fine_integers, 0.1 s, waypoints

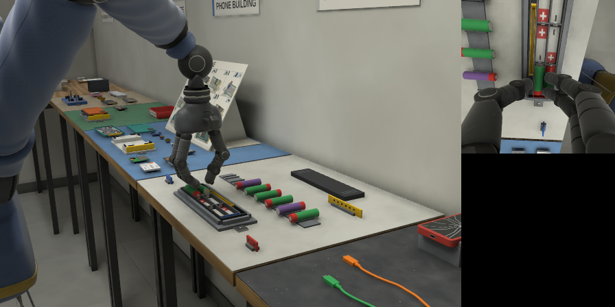R 516 -351 52, 0 0 -100, -99 10 0, 19, tips 0 -21 177, 15 21 178, -15 20 178. Base. Camera -19 -1338 402, 51 82 -25, 84 -54 -3
51587,-35087,5227,-21037,23330,-20,1906,0,-2114,17655,1517,2052,17761,-1517,2033,17761,0,0,0

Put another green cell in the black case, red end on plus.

53194,-35367,5910,-20991,23266,-94,1941,0,-2212,17655,1517,2158,17745,-1517,2139,17745,-44,60,0
